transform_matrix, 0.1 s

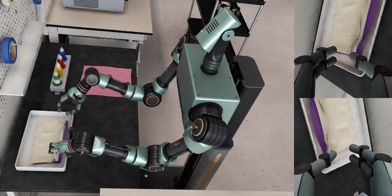R 645 -117 109, 55 27 -79, 83 -17 53, 24, tips 0 -21 145, 12 20 146, -12 20 147. L 643 112 105, 55 -30 -78, -83 -19 -52, 24, tips 0 21 145, 12 -20 147, -12 -20 146. Base. Camera 431 844 1288, -13 -67 -73, -99 4 14
right matrix: -0.012 0.834 0.552 0.645 0.947 -0.168 0.273 -0.117 0.320 0.526 -0.788 0.109; gripper: 0.024; thumb: 0.000 -0.021 0.145; index: 0.012 0.020 0.146; middle: -0.012 0.020 0.147
left matrix: -0.006 -0.833 0.554 0.643 -0.933 -0.195 -0.303 0.112 0.360 -0.518 -0.776 0.105; gripper: 0.024; thumb: 0.000 0.021 0.145; index: 0.012 -0.020 0.147; middle: -0.012 -0.020 0.146
base: 0.000 0.000 0.000

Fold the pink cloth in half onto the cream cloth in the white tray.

right matrix: -0.002 0.883 0.469 0.641 0.970 -0.112 0.215 -0.123 0.242 0.456 -0.856 0.114; index: 0.012 0.020 0.147
left matrix: 0.010 -0.883 0.468 0.641 -0.961 -0.137 -0.239 0.120 0.276 -0.448 -0.850 0.111; index: 0.012 -0.020 0.146
